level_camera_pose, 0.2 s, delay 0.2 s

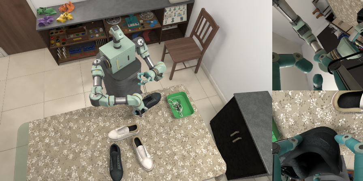R 11 1320 626, 12 98 16, -95 7 29, 88, tips 0 -46 146, 42 25 147, -53 29 146. L 9 1137 759, -75 3 -66, 19 97 -18, 10, tips 0 -1 146, 16 -10 109, -17 -9 108. Base. Camera 1564, -1 85 52, 100 1 0
R503830407512598516405507529088t500500500i500500500m500500500 L502784440425503434519597482010t500500500i500500500m500500500 B500500500

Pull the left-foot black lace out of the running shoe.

R503830407512598517405507529073t499524495i474487494m536476492 L502781444425508434523596485010t500501499
